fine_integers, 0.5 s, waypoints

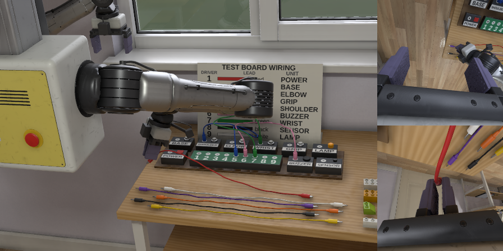R 371 -141 103, -23 32 -92, -80 -60 -1, 10. L 506 -7 399, 0 0 -100, 0 -100 0, 94. Base. Camera -1072 -758 974, 85 28 -45, 27 -96 -9
37095,-14080,10342,-25950,13051,5326,1042,50625,-711,39887,-31405,-14,1,9400,0,0,0

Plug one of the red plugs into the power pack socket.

40069,-14684,10332,-31023,6453,-2082,0,50596,-703,39907,-31411,-15,6,9400,-8,2,1
